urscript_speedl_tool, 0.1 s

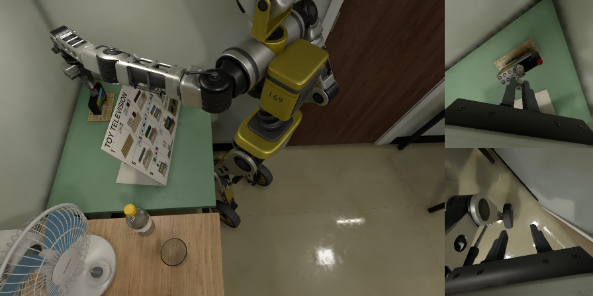R 283 1102 869, 0 100 0, 48 0 88, 48. L -501 762 738, 1 100 0, 65 -1 76, 14. Base. Camera 1677, 3 86 51, 100 -4 0

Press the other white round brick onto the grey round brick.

speedl(in_tool([0.000, 0.000, 0.000, 0.00, 0.00, 0.00]), a=5) # right
rq_move(145) # right
speedl(in_tool([0.000, 0.000, 0.000, 0.00, 0.00, 0.00]), a=5) # left
rq_move(254) # left
set_base([0.000, 0.000, 0.00])
